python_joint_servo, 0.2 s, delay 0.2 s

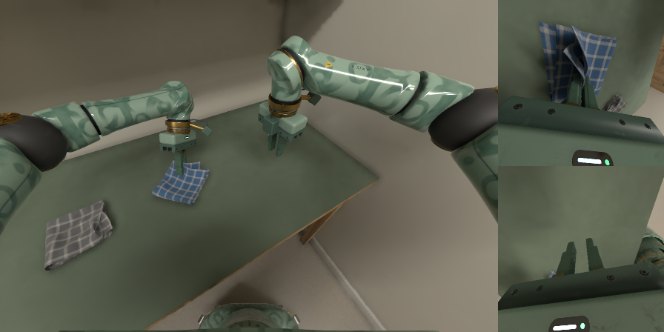R joints 104 22 -85 91 -128 117 81, 531 -75 924, -1 1 -100, -78 -63 0, 20. L joints 98 27 -96 67 156 -136 -12, 520 214 841, -51 8 -85, -82 23 52, 3. Torso joints 223. Base. Head 0 50. Camera 195 0 1252, 64 0 -77, 0 -100 0
right.servo_j([1.808, 0.391, -1.476, 1.593, -2.238, 2.042, 1.408])
right.gripper.move(0.020)
left.servo_j([1.707, 0.476, -1.680, 1.177, 2.730, -2.376, -0.211])
left.gripper.move(0.003)
torso.move(0.223)
base.move(0.000, 0.000, 0.000)
head.move(0.000, 0.874)

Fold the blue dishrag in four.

left.servo_j([1.706, 0.466, -1.679, 1.158, 2.730, -2.380, -0.219])
left.gripper.move(0.013)
